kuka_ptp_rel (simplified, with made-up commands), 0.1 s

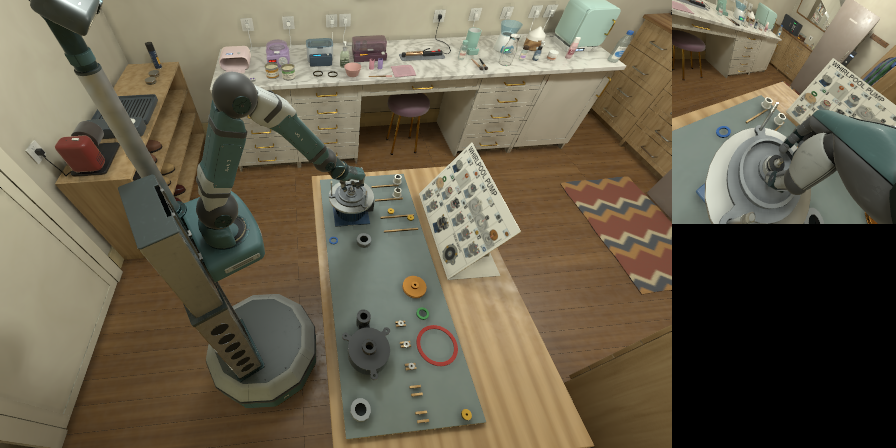R joints 3 16 132 -6 16, 534 -5 1036, 5 17 -98, 96 -28 0, 20, tips 15 22 124, 15 71 126, 6 43 74. Torso joints 720. Base. Camera 6 -718 1921, 34 53 -78, 84 -54 0

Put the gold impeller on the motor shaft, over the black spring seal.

PTP_REL {A1 0.05, A2 -1.67, A3 -0.39, A4 2.09, A5 -0.04}
GRIP(20.4)
